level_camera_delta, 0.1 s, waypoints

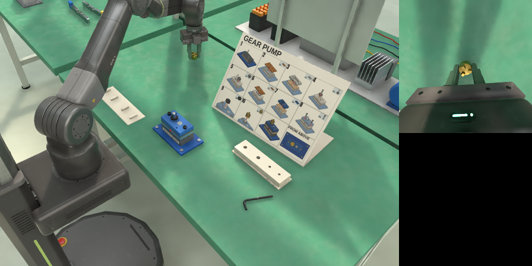R -16 834 1350, 0 100 0, 95 0 31, 29. Base. Camera 879, 1 70 72, 100 -1 0

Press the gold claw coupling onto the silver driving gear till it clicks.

R491477438500485500488 B500500500
